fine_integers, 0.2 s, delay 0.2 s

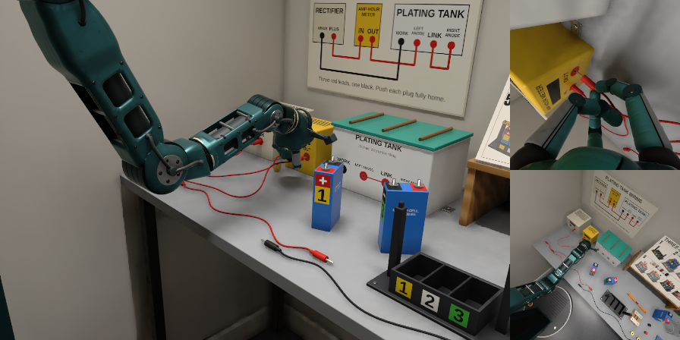R 659 46 59, 49 33 -80, -87 27 -42, 16, tips 0 30 105, 9 5 149, -9 5 150. Base. Camera -183 -644 437, 67 66 -35, 70 -71 0
65873,4603,5852,-15882,19367,-783,1649,0,2960,10519,863,498,14939,-873,504,14955,0,0,0

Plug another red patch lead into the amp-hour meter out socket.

66523,4574,5854,-15879,19362,-804,1278,0,2952,10553,-621,-393,13914,693,-377,13948,-6,0,2
